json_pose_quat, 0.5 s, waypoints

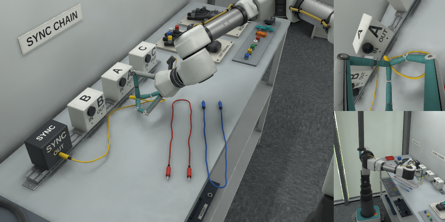R 662 -83 32, 75 9 -66, -65 -9 -76, 2, tips 0 -5 165, 8 3 167, -8 3 167. Base. Camera 90 590 714, 42 -64 -64, -83 -55 0
{"arm": {"position": [0.662, -0.083, 0.032], "rotation": [0.310, -0.684, 0.600, -0.276], "gripper": 0.002, "thumb": [0.000, -0.005, 0.165], "index": [0.008, 0.003, 0.167], "middle": [-0.008, 0.003, 0.167]}, "base": [0.000, 0.000, 0.000]}

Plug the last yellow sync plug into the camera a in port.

{"arm": {"position": [0.669, -0.083, 0.033], "rotation": [0.335, -0.676, 0.588, -0.291], "gripper": 0.000, "thumb": [0.000, -0.005, 0.164], "index": [0.003, 0.001, 0.164], "middle": [-0.002, 0.002, 0.164]}}
